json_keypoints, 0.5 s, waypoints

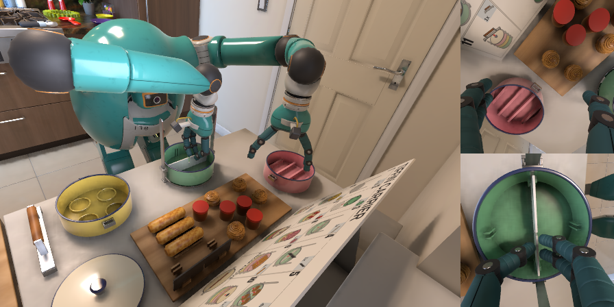R 381 14 860, -13 -1 -99, -99 0 13, 4, tips 0 -11 145, 12 10 146, -12 10 146. L 590 132 930, 1 0 -100, -75 -66 -1, 126, tips 0 74 145, 12 -71 147, -12 -72 147. Camera 862 -325 1283, -58 58 -57, 64 76 12
{"right": {"points": [396.9, 14.6, 979.2, 393.0, 13.6, 858.7, 369.2, 13.5, 861.9], "thumb": [0.0, -11.2, 144.8], "index": [11.5, 9.9, 146.4], "middle": [-11.5, 10.0, 146.4]}, "left": {"points": [589.1, 132.0, 1049.7, 535.2, 84.0, 929.2, 645.4, 180.0, 930.3], "thumb": [0.0, 74.0, 145.2], "index": [11.5, -70.6, 146.8], "middle": [-11.5, -72.0, 146.5]}}

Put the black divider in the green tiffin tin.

{"right": {"points": [456.3, -26.3, 1025.0, 460.6, -27.1, 903.7, 425.1, -27.5, 907.8], "thumb": [0.0, -16.5, 145.8], "index": [11.5, 16.0, 146.5], "middle": [-11.5, 16.0, 146.5]}, "left": {"points": [588.9, 131.8, 1050.0, 547.7, 94.9, 929.6, 632.5, 168.8, 930.5], "thumb": [0.0, 58.6, 145.5], "index": [11.5, -48.9, 147.0], "middle": [-11.5, -48.7, 146.8]}}
